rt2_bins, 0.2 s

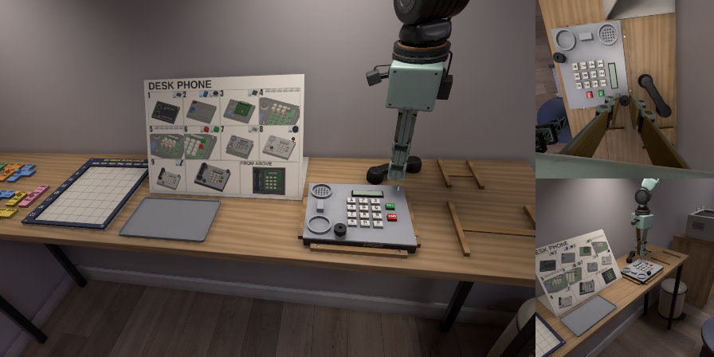R 341 -679 92, 1 0 -100, -25 -97 0, 24. Camera 480 -83 520, 21 -77 -61, -98 -18 -11

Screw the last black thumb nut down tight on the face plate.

0 123 130 122 127 129 142 237
